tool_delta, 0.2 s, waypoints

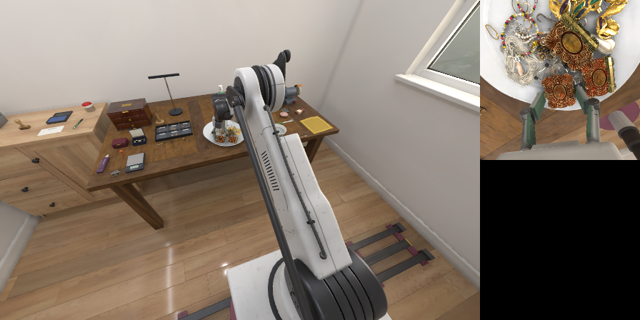R -124 657 794, -6 100 -5, 97 5 -22, 62. Camera 685, 0 73 68, 100 0 0

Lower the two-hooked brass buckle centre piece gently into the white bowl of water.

R499500483500500500495
